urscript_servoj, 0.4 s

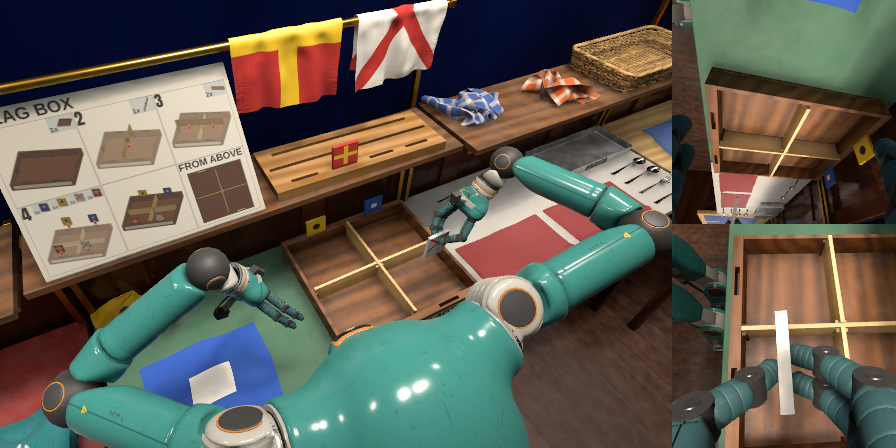R joints 137 123 -122 116 130 -75 12, 337 -362 1015, 5 56 -83, 100 -1 6, 2, tips 0 -9 144, 12 9 146, -12 9 146. L joints 69 59 -27 136 90 -87 -82, 360 76 1025, 15 -49 -86, 98 21 5, 126, tips 0 75 145, 12 -74 147, -12 -74 147. Torso joints 452. Base. Camera -167 224 1795, 61 -34 -71, -48 -88 2
servoj([2.3873, 2.1483, -2.1363, 2.0330, 2.2657, -1.3110, 0.2011]) # right
rq_move(252) # right
set_thumb([0.000, -0.009, 0.144]) # right
set_index([0.012, 0.009, 0.146]) # right
set_middle([-0.012, 0.009, 0.146]) # right
servoj([1.2098, 1.0220, -0.4757, 2.3770, 1.5772, -1.5250, -1.4395]) # left
rq_move(0) # left
set_thumb([0.000, 0.075, 0.145]) # left
set_index([0.012, -0.074, 0.147]) # left
set_middle([-0.012, -0.074, 0.147]) # left
set_torso([0.452])
set_base([0.000, 0.000, 0.0000])

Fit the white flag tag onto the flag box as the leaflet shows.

servoj([2.2532, 2.2758, -2.1803, 2.1249, 2.1822, -1.2363, 0.0907]) # right
rq_move(255) # right
set_thumb([0.000, 0.016, 0.129]) # right
set_index([0.012, -0.011, 0.136]) # right
set_middle([-0.012, -0.012, 0.135]) # right
servoj([1.2137, 1.0228, -0.4735, 2.3779, 1.5800, -1.5269, -1.4371]) # left
set_torso([0.451])
